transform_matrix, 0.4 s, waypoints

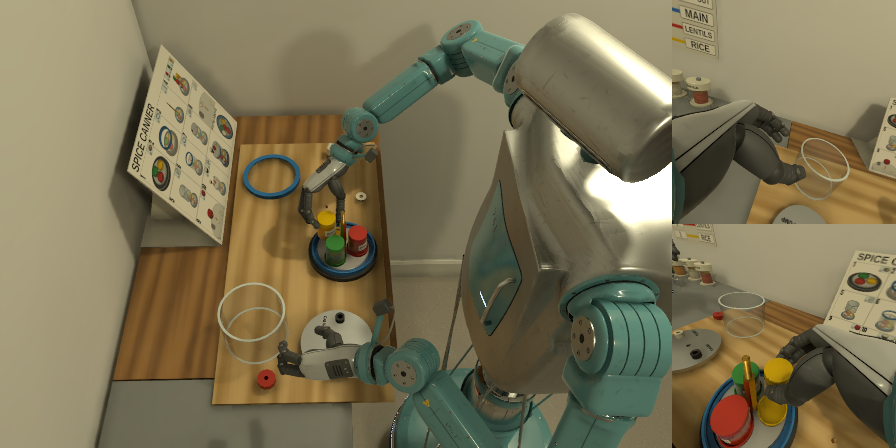R 410 -259 104, -12 54 -83, 98 21 0, 35, tips 15 20 124, 24 70 125, 6 70 125. L 447 91 210, 41 -71 -57, -87 -49 0, 52, tips 15 -13 125, 21 -80 125, 4 -81 125. Base. Camera 385 593 1180, 0 -62 -79, -100 1 -1
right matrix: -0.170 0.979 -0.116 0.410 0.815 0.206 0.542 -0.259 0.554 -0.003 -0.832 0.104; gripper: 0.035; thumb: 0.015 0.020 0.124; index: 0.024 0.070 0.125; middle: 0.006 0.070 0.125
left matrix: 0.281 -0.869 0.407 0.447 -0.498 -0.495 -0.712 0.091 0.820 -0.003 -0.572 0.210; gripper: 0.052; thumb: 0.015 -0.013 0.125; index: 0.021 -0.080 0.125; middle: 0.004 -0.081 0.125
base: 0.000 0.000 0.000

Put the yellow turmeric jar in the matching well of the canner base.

right matrix: -0.223 0.963 -0.149 0.390 0.801 0.268 0.535 -0.269 0.556 0.000 -0.831 0.095; gripper: 0.021; thumb: 0.016 0.037 0.121; index: 0.023 0.061 0.123; middle: 0.006 0.062 0.122
left matrix: 0.282 -0.869 0.407 0.446 -0.498 -0.495 -0.711 0.091 0.820 -0.003 -0.573 0.210; index: 0.021 -0.081 0.125
